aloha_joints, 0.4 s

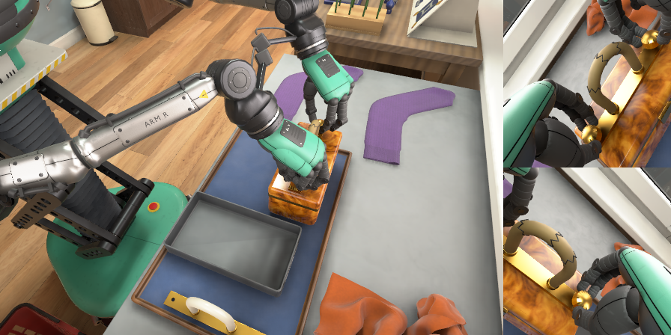R joints 65 13 -62 72 26 -73 51, 636 -16 847, 0 0 -100, 100 1 0, 17, tips 15 32 124, 23 64 125, 5 64 125, -9 40 61, -21 39 55. L joints 60 28 -47 70 55 -61 -8, 652 138 848, 0 0 -100, -83 56 0, 17, tips 14 -30 124, 24 -61 125, 6 -63 124, -10 -40 61, -21 -40 55. Torso joints 246. Camera 662 -340 1270, -20 60 -78, 96 29 -3
[1.040, 0.481, -0.816, 1.227, 0.969, -1.068, -0.133, 0.18, 0.014, -0.030, 0.124, 0.024, -0.061, 0.125, 0.006, -0.063, 0.124, -0.010, -0.040, 0.061, -0.021, -0.040, 0.055, 1.132, 0.227, -1.078, 1.259, 0.450, -1.273, 0.892, 0.18, 0.015, 0.032, 0.124, 0.023, 0.064, 0.125, 0.005, 0.064, 0.125, -0.009, 0.040, 0.061, -0.021, 0.039, 0.055, 0.246]

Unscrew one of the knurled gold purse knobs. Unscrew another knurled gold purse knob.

[1.005, 0.360, -0.848, 1.327, 0.317, -1.370, 0.939, 0.02, 0.016, -0.046, 0.119, 0.023, -0.053, 0.122, 0.006, -0.056, 0.122, -0.010, -0.041, 0.057, -0.021, -0.041, 0.052, 1.153, 0.312, -1.027, 1.169, 0.994, -1.015, -0.053, 0.02, 0.016, 0.050, 0.118, 0.023, 0.053, 0.122, 0.005, 0.054, 0.121, -0.009, 0.041, 0.057, -0.021, 0.040, 0.052, 0.246]
